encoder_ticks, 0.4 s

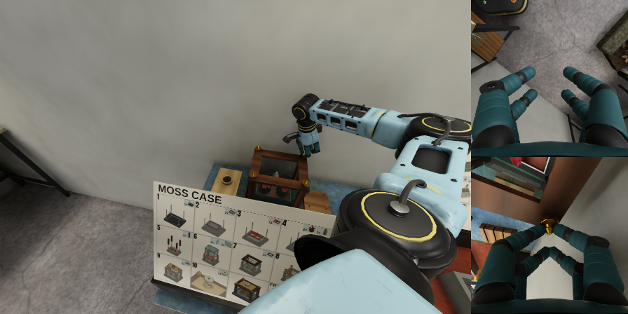R joints 78 94 -89 92 73 -87 28, 342 -614 215, -15 -30 -94, 89 -47 1, 9, tips 18 -13 129, 19 13 129, -19 5 130, -19 -5 130. L joints 124 76 -123 103 -82 88 109, 443 395 296, 1 0 -100, 10 100 0, 36, tips 19 26 131, 19 -26 131, -19 -26 131, -19 26 131. Torso joints 794. Base. Head -39 44. Camera 114 -48 699, 56 -45 -69, -62 -78 0
2936,3121,1030,3096,2877,1059,2365,9,18,-13,129,19,13,129,-19,5,130,-19,-5,130,3461,2909,650,3220,1112,3053,3292,36,19,26,131,19,-26,131,-19,-26,131,-19,26,131,794,0,0,2048,1608,2549

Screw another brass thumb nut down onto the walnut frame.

2918,3056,1041,2987,2940,985,2627,0,19,10,117,19,-21,107,-19,-28,104,-19,27,105,3461,2904,651,3219,1115,3054,3294,36,19,26,131,19,-26,131,-19,-26,131,-19,25,131,793,0,0,2048,1609,2549
